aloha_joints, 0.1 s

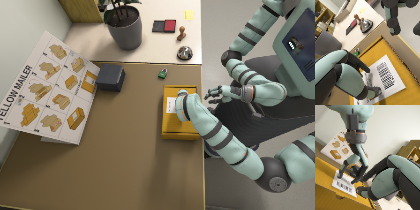R joints 37 -6 -69 107 9 -156 141, 373 59 135, 66 -10 -74, 67 -37 65, 7, tips 13 25 104, 13 53 105, 5 37 62. L joints 54 31 -38 91 108 -94 -9, 470 42 91, 0 0 -100, -1 100 0, 22, tips 12 -15 104, 12 -64 105, 5 -36 62. Torso joints 317. Base. Camera 568 319 680, 1 -44 -90, -99 12 -7
[0.935, 0.547, -0.668, 1.584, 1.878, -1.641, -0.158, 0.28, 0.012, -0.015, 0.104, 0.012, -0.064, 0.105, 0.005, -0.036, 0.062, 0.639, -0.104, -1.207, 1.876, 0.158, -2.716, 2.468, 0.09, 0.013, 0.025, 0.104, 0.013, 0.053, 0.105, 0.005, 0.037, 0.062, 0.317, 0.000, 0.000, 0.000]

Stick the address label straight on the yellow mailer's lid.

[0.909, 0.587, -0.674, 1.687, 1.881, -1.639, -0.097, 0.14, 0.013, -0.025, 0.103, 0.013, -0.055, 0.104, 0.005, -0.036, 0.060, 0.635, -0.105, -1.209, 1.877, 0.154, -2.718, 2.467, 0.09, 0.013, 0.025, 0.104, 0.013, 0.054, 0.105, 0.005, 0.037, 0.062, 0.317, 0.000, 0.000, 0.000]
